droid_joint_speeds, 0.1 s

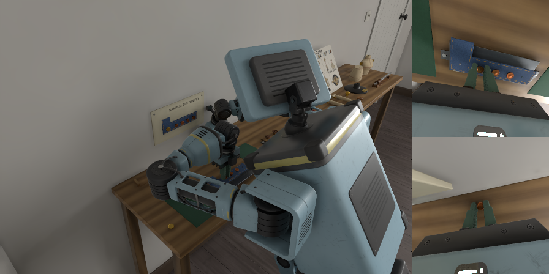R joints 115 37 -84 90 64 -80 60, 650 -206 817, 39 -4 -92, -9 -100 0, 15. L joints 120 17 -83 116 -91 97 -88, 392 17 850, 0 1 -100, -10 -99 0, 15. Torso joints 308. Base. Camera -144 779 1623, 54 -65 -53, -77 -64 -1

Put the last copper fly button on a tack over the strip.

[0.00, 0.00, 0.00, 0.00, 0.00, 0.00, 0.00, 1.00, 0.00, 0.00, 0.00, 0.00, 0.00, 0.00, 0.00, 0.77, 0.000, 0.000, 0.000, 0.00]
